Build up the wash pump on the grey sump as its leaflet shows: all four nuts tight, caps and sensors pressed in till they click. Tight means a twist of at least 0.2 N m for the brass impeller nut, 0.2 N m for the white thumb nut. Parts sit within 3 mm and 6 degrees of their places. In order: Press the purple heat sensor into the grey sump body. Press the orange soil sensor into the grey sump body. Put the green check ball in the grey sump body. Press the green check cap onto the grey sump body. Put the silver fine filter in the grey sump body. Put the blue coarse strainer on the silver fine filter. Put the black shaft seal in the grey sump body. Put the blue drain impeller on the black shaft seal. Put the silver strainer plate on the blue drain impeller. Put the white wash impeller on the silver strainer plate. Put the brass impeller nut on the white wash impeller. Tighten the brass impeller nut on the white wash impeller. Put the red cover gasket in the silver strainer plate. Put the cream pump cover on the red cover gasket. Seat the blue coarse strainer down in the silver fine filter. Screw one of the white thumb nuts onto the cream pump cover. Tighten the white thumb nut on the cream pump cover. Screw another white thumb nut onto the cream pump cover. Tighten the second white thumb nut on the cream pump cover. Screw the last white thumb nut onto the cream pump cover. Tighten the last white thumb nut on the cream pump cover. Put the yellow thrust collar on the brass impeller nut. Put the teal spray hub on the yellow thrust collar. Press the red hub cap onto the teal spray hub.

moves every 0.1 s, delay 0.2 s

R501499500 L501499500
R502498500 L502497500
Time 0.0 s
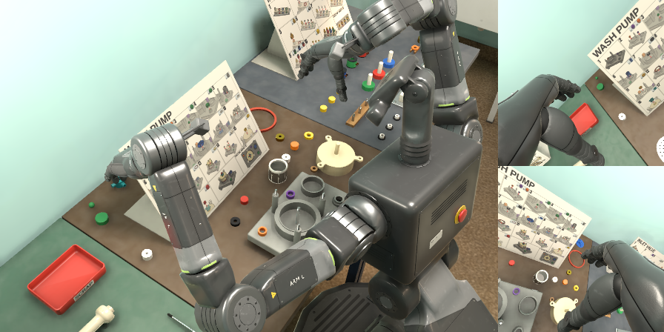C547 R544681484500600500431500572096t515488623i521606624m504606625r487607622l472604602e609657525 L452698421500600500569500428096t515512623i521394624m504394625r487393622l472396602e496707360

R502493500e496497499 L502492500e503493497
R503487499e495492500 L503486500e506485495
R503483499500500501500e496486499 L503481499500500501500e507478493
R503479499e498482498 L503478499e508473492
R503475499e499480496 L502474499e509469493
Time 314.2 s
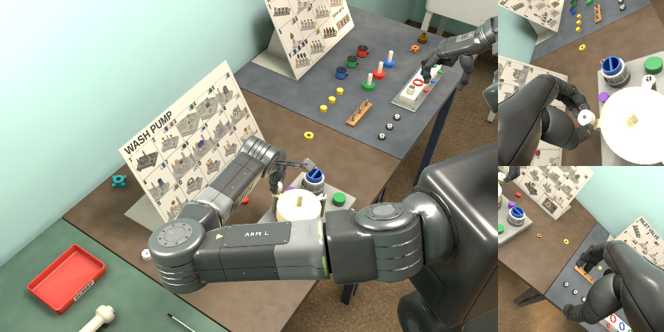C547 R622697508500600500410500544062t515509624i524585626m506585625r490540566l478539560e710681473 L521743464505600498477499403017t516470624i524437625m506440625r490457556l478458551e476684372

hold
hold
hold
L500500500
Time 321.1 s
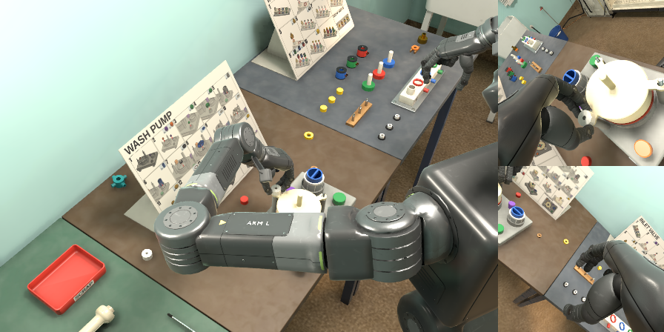C547 R622697508500600500410500544062t515509624i524585626m506585625r490540566l478539560e710681473 L521745463499600500405499468017t516471624i524438625m507440625r490457556l478458551e479685387

L500501499499555500500e521498548
L499501499499555500500e522492546
L499501499500555501500
L499501499500554501500
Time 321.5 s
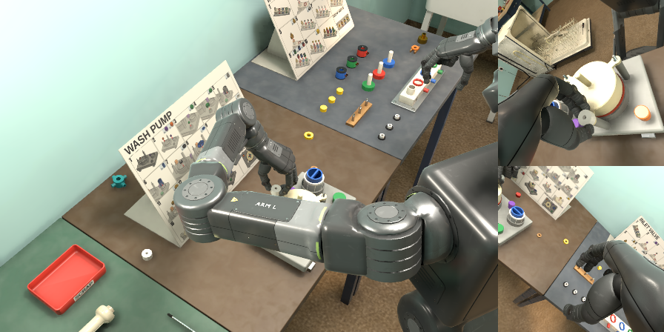C547 R622697508500600500410500544062t515509624i524585626m506585625r490540566l478539560e710681473 L521745463500600500409500542017t516471624i524437625m507440625r490457556l478458551e487685406

L498500499500554501500m499504498e520486533
L498501499500555501500e517476529
L498500500500554501500e515474524
L498500500499543501500t500495499i499505499m500502500e512479517
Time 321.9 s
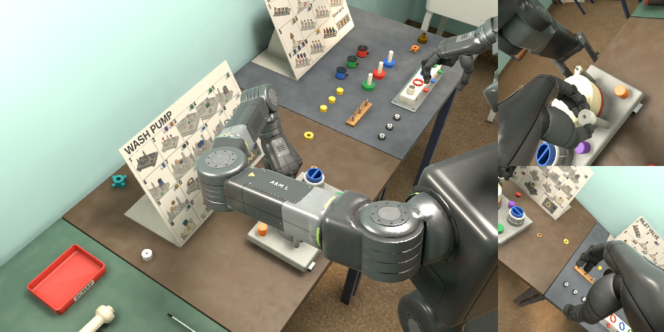C547 R622697508500600500410500544062t515509624i524585626m506585625r490540566l478539560e710681473 L521745463500600500462500593017t516470624i524437625m506439625r490457556l478458551e494679419

L498500500499524500500t500501500i500501500m501500500
L497500500500496500500i500499500m501499500
L497500500501469500500t501502500i500499500m500499500
L498500500501451500500t501502500i500498500m500498500e488505487
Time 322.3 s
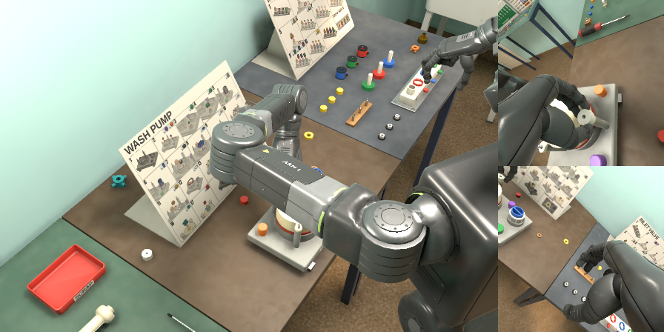C547 R622697508500600500410500544062t515509624i524585626m506585625r490540566l478539560e710681473 L521745463500600499509501600019t516471624i525435626m506438626r490457556l478458551e497674422

L498500499500444500500t500503500i500498500m500499500
L499499499500442500500t499505500i500495499m500493499r500500503l501502502
L500499499500443499500i499495500m500492499r500501503l501502503e476505464
L500499498501443499500i499497500m500494499r500502507l501502506
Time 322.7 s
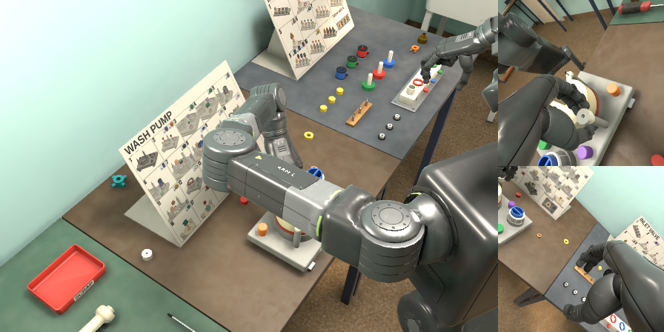C547 R622697508500600500410500544062t515509624i524585626m506585625r490540566l478539560e710681473 L521746463499600500446500584025t516473624i525433626m506434626r490457556l478458551e491677415

L499498499501443500500m500499500r500501504l500501505
L499498498501443500500l500501503e477498454
L499499499501443499500r500500502l500500502
L499499499501445499500m500501500e483491455
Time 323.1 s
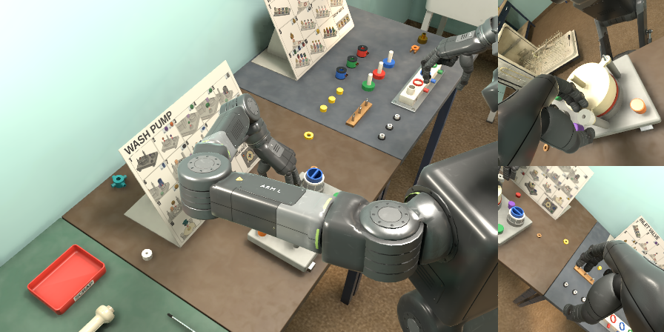C547 R622697508500600500410500544062t515509624i524585626m506585625r490540566l478539560e710681473 L521746464499600500402499521033t516477624i524429625m506428625r490459562l479461557e481677398

L500499499501449499500r500500502l500500502
L500498499501453499500r500500502e491483471
L500498499501460499500
L500498499501465500500
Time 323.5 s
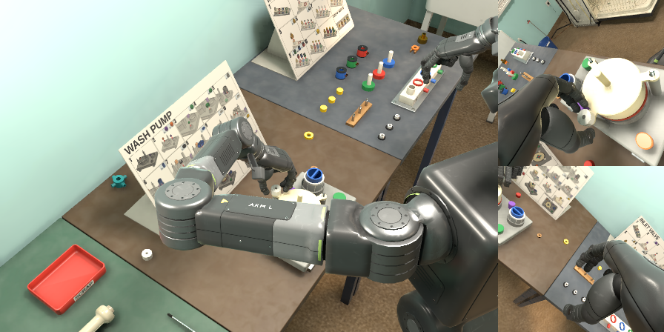C547 R622697508500600500410500544062t515509624i524585626m506585625r490540566l478539560e710681473 L520746463499600499414499449033t516477624i524429625m506429625r490459564l478461559e476673383

L502499498500469500500r500501501
L502499498500468499500e499502491
L501499499500467499500e500517489
L500499499500466500500e501527489
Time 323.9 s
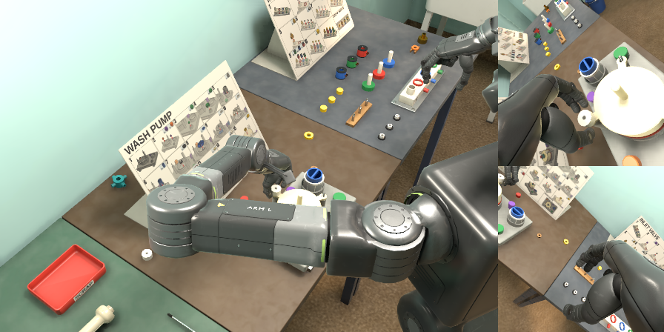C547 R622697508500600500410500544062t515509624i524585626m506585625r490540566l478539560e710681473 L521745463500600499448499415033t516477624i524429625m506429625r490460566l478461559e475670378

L500499500501464501500e504534494
L500499500501456501500e507535504
L500499500501447500500
L500498501501443500500
